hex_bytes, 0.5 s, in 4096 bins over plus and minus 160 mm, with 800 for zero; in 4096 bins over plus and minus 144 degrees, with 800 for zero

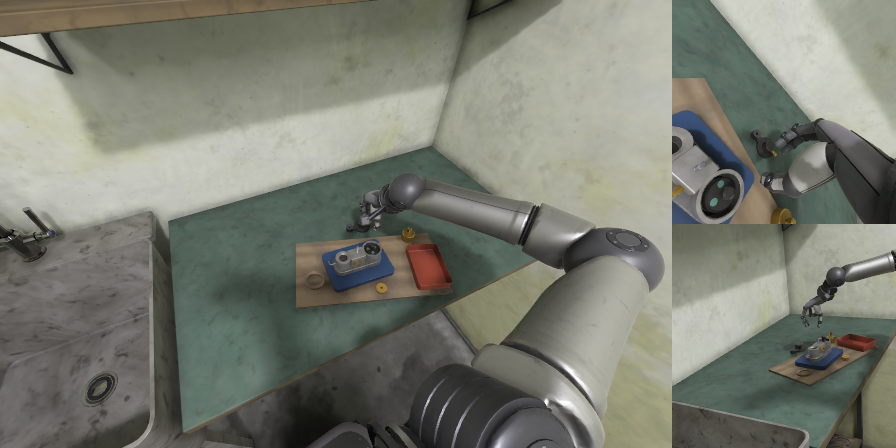R 90 521 480, 0 100 0, -34 0 94, 35, tips 12 15 104, 21 63 105, 5 63 105, -8 34 55. Base. Head -30 48. Camera 646, 0 74 67, 100 0 0

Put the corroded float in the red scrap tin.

8586B886C8008008008F5800800800800800800800800800800800800800800800800800
